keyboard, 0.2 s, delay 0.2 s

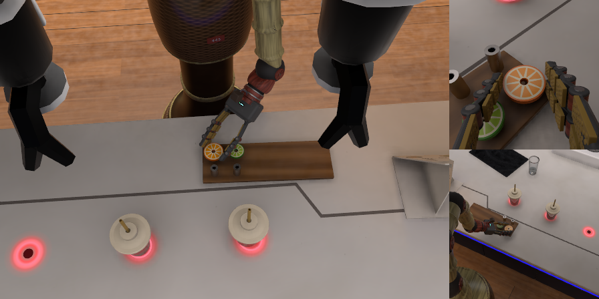R -45 1087 575, -57 53 -63, -74 0 67, 57. Camera 2049, -1 89 46, 100 2 0

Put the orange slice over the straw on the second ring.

> a10 r38 s10 x1
